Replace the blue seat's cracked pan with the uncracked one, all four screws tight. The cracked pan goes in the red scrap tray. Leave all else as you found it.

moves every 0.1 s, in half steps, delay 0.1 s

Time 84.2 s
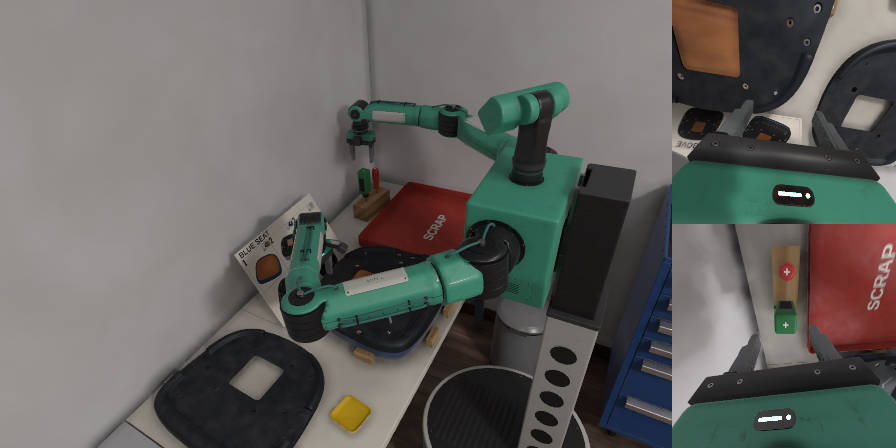C534 R508718683500600500589500454072e591663639 L463738517500600500445500417088e467676424

R503498497 L428542431e513512456
L426542429
L426542429500502500500
L426542429
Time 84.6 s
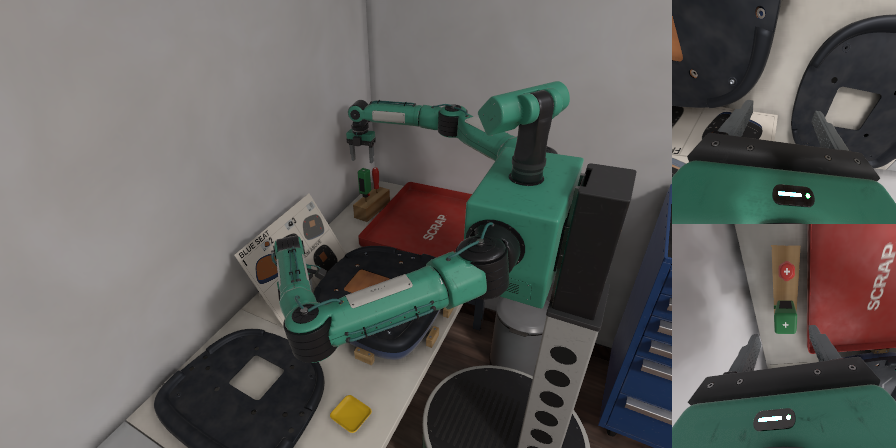C534 R508718683500600500589500454072e591663639 L446747502500600500445501417088e471678413

L426540432
L428542431e507508484
L426540432500500503500
L425542431
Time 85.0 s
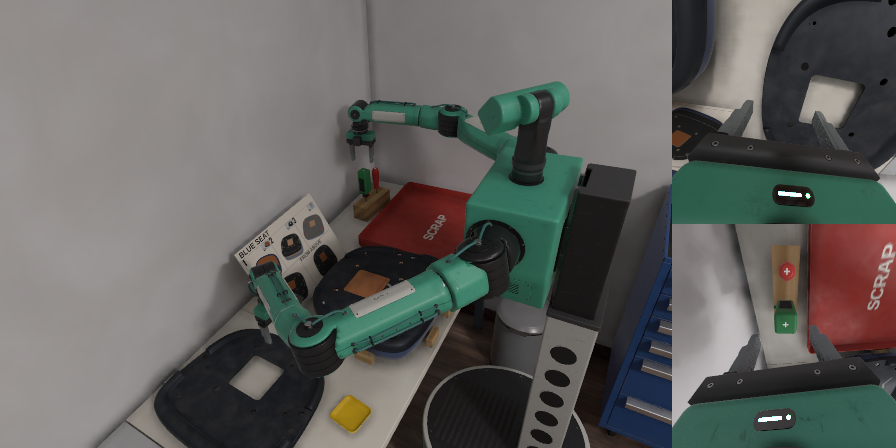C534 R508718683500600500589500454072e591663639 L428758485501600500444501417088e473681406

L429540432
L440534444
L456526456
L476512476
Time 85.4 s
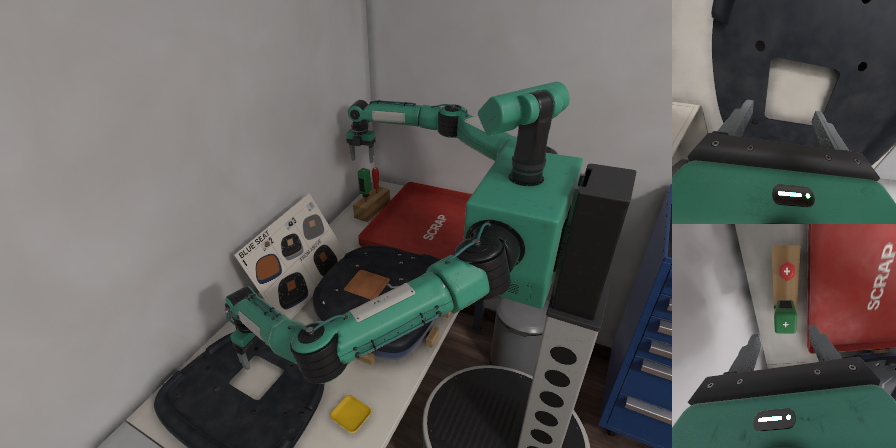C534 R508718683500600500589500454072e591663639 L414766473501600500444501417088e474684406

L494502492
L503496500500502500500
L503496500
hold
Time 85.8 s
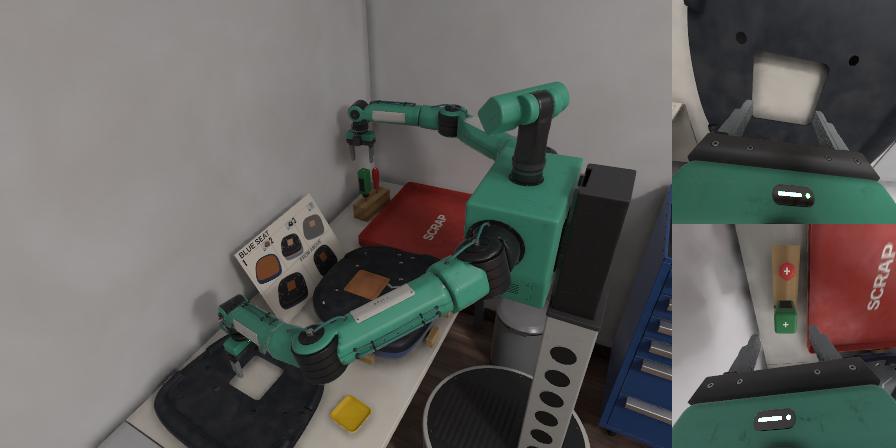C534 R508718683500600500589500454072e591663639 L411768470501600500443501418088e474685406

hold
hold
R503500500
R504500501 L504496501
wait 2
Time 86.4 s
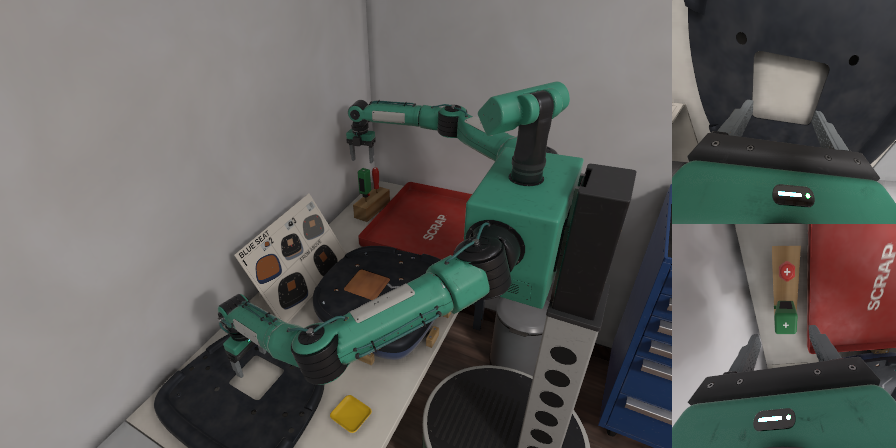C534 R508719683500600500589500454072e591663639 L411767470500600500443500418088e474685406

hold
R503522494500514500500
R501546493500526500500
R503562494500524500500e492528494
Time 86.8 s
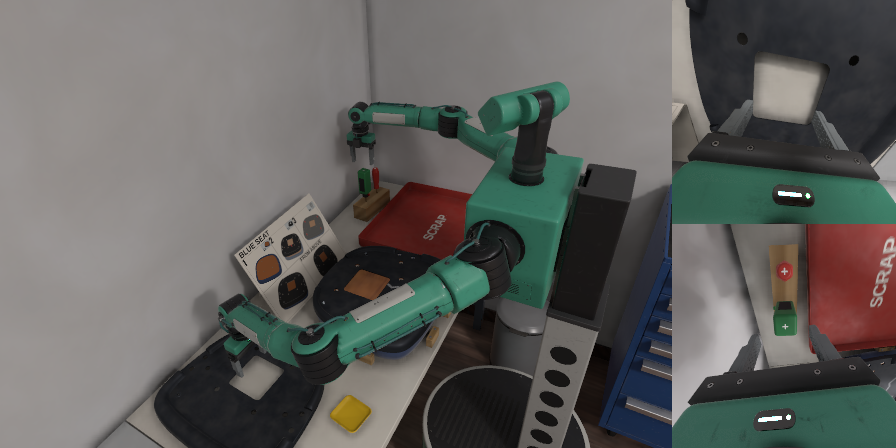C534 R508724683500600500584500446072e592666640 L411767470500600500443501418088e474685406

R501568496500518500500e489528497 Le496496510
R503572497500510500500
R503574497
R503572500
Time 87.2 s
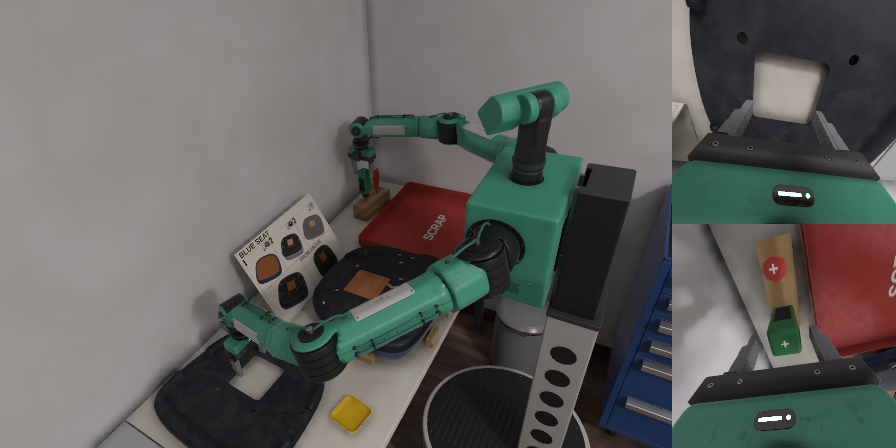C534 R508740682500600500579499439072e591673639 L411767470500600500443500418088e474684406

R503560500
R503536500
R503510497
hold
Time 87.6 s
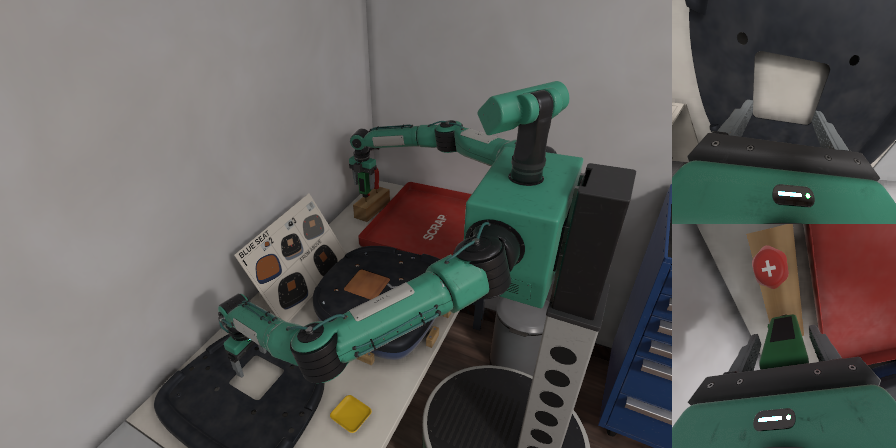C534 R508748683500600500579500439072e589677638 L411767470501600500443500418088e474684406

R503496497501500501460
R501498499501500501460
R503498500500500500460
R503498500500500500460
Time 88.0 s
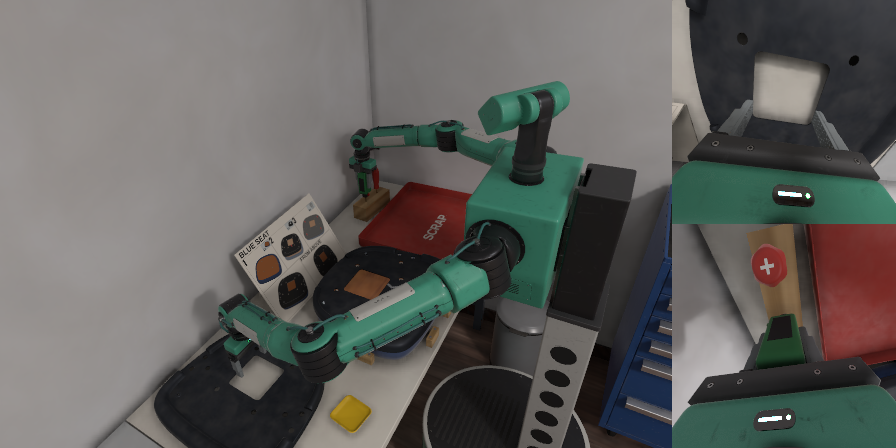C534 R508748682500600500579500439042e590677638 L411767470500600500443500418088e474684406

R503498500500500500490
R503498500500500500490
R501498499500500500490
R503498497
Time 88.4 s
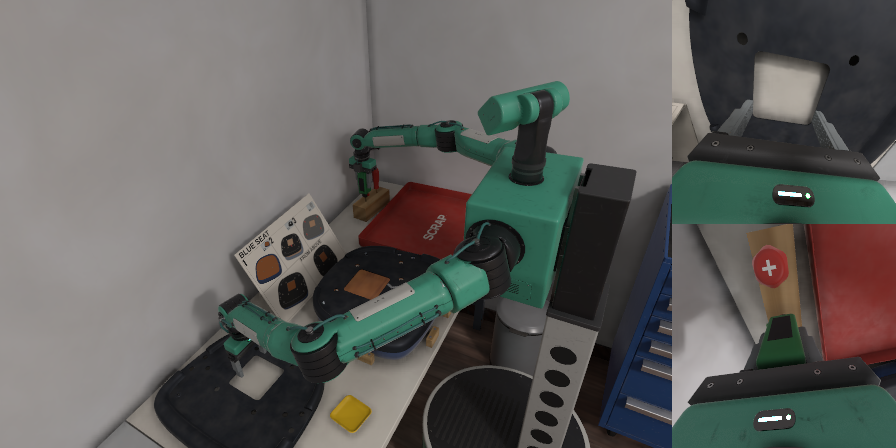C534 R508748682500600500579500439042e589677638 L411767470500600500443500418088e474684406

hold
hold
hold
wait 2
R503466500
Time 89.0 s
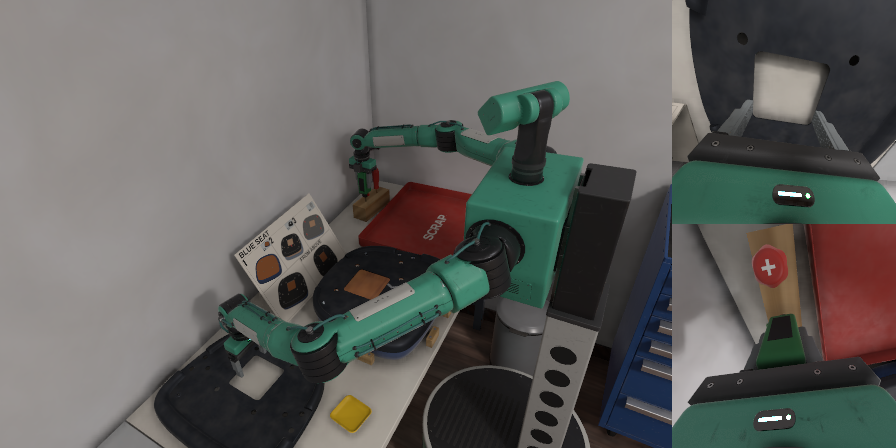C534 R508748682500600500579500439042e590677638 L411767470500600500443500418088e474684406

R504432499e501466501
R503410497e501458501
R503406494e497456500 L503496497
R501410476
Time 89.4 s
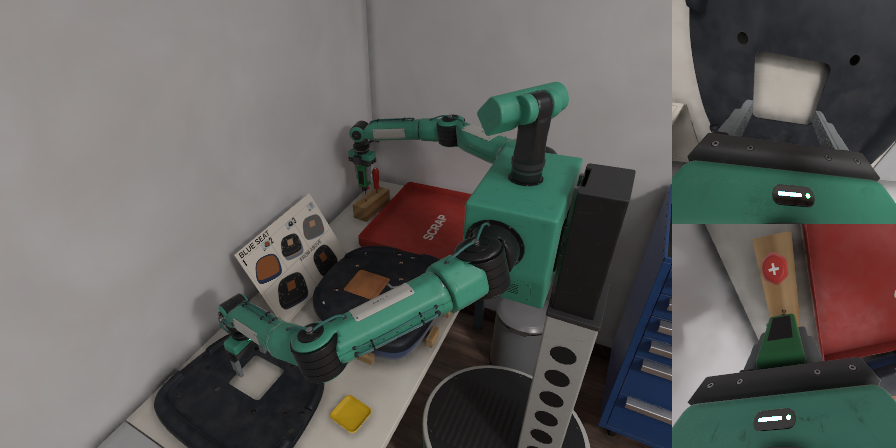C534 R508737682500600500579500439042e591671640 L411768470501600500443500418088e474684406

R498418453
R497450426
R494478404501500501500
R493494391e511498506
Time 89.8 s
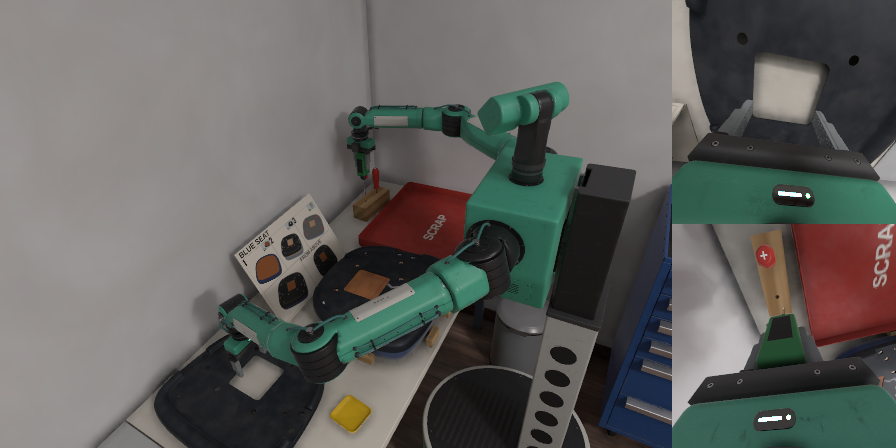C534 R508722673500600500579500439042e596664641 L411767470501600500443501418088e474684406

R494496390e504492501
R493498388
R493498391
R491498390500500500500
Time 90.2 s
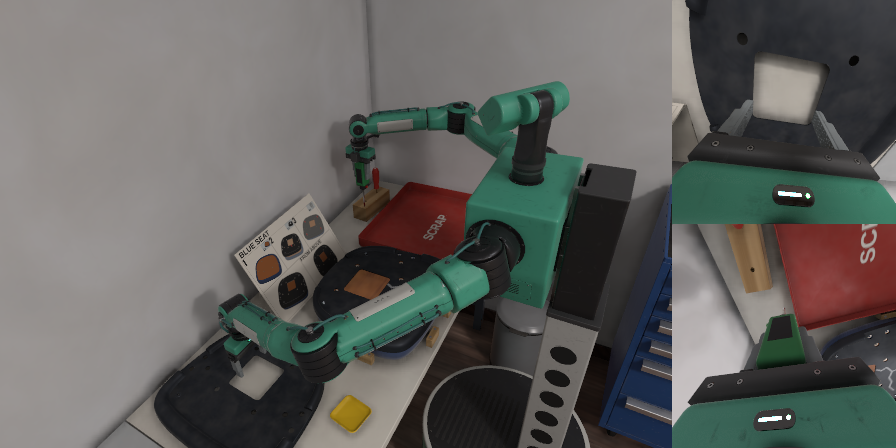C534 R505721646500600500579500439042e599663642 L411767470501600500443500418088e474684406

R493498391e473498490
R493498388e470492487
R493496388
R493496391
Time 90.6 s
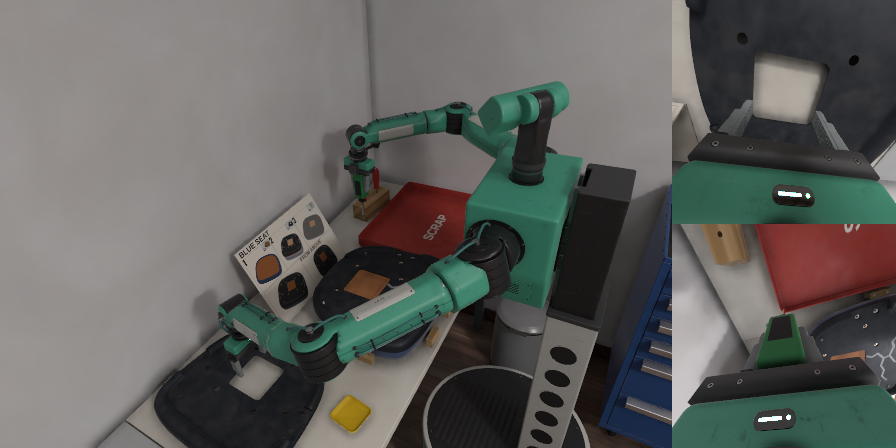C534 R503722622500600501579500439042e594661640 L411768470501600500443500418088e474684406

R491498393
R493498391e455496477
R493500394
R496510408
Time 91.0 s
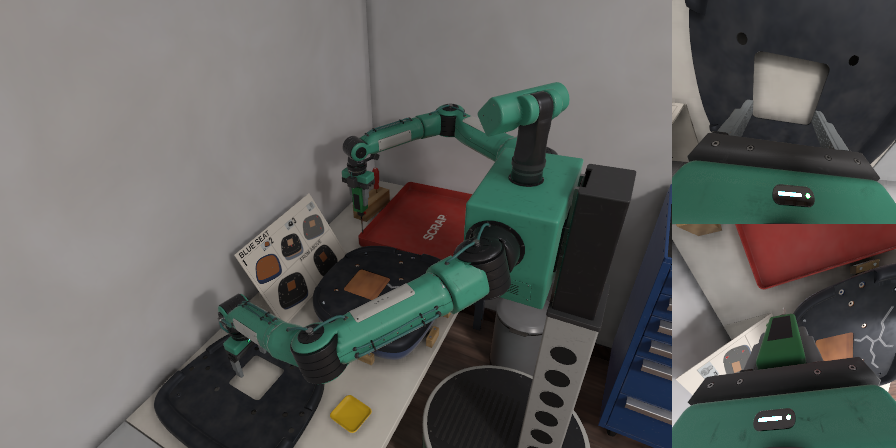C534 R501722599500600500579500439042e585661636 L411767470501600500443501418088e474684406

R497522429
R499516462
hold
hold
